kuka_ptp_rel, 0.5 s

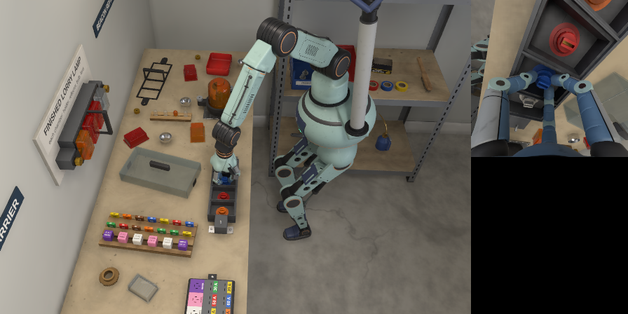R joints -35 40 97 -15 35 57, 430 305 41, 8 -2 -100, 98 -17 8, 20, tips 0 -30 147, 11 4 147, -11 5 147. Torso joints 271. Base. Camera 506 1306 1323, -8 -65 -76, -99 12 0

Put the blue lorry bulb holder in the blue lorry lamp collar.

PTP_REL {A1 0.13, A2 0.43, A3 -0.16, A4 -0.05, A5 -0.27, A6 -0.05}
GRIP(13.6)
SET_thumb({thumb_x 0.0, thumb_y 2.9, thumb_z -0.2})
SET_index({index_x 1.2, index_y 5.6, index_z 2.2})
SET_middle({middle_x -1.7, middle_y 3.5, middle_z 1.3})
